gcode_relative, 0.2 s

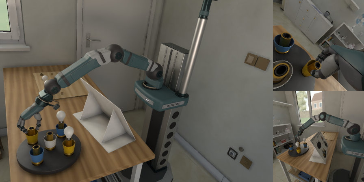R 807 52 112, 0 0 -100, 100 5 0, 36, tips 15 22 125, 21 72 126, 4 72 126. Base. Camera 878 967 796, -53 -73 -44, -84 52 14

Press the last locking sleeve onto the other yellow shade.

G91 G1 X-0.1 Y0.0 Z-0.7 A0.0 B0.0 C0.0 S35.3
